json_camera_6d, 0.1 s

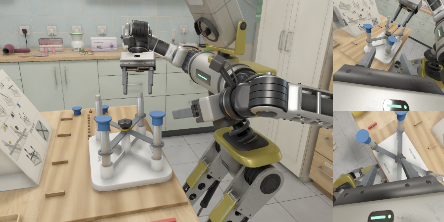R -92 -66 908, 0 98 -20, -100 1 5, 68. L 55 -1 663, -58 12 80, 78 -21 60, 68. Base. Camera 507, 2 -94 -35
{"right": {"position": [-0.092, -0.066, 0.908], "rotation": [-0.047, -0.202, -0.978, -0.999, 0.008, 0.047], "gripper": 0.068}, "left": {"position": [0.055, -0.001, 0.663], "rotation": [-0.239, -0.971, -0.032, 0.775, -0.211, 0.595], "gripper": 0.068}, "base": [0.000, 0.000, 0.000]}

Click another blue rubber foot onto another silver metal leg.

{"right": {"position": [-0.111, -0.076, 0.944], "rotation": [-0.191, -0.193, -0.963, -0.978, -0.045, 0.203], "gripper": 0.068}, "left": {"position": [0.055, -0.001, 0.663], "rotation": [-0.239, -0.970, -0.032, 0.775, -0.211, 0.596], "gripper": 0.068}, "base": [0.000, 0.000, 0.000]}
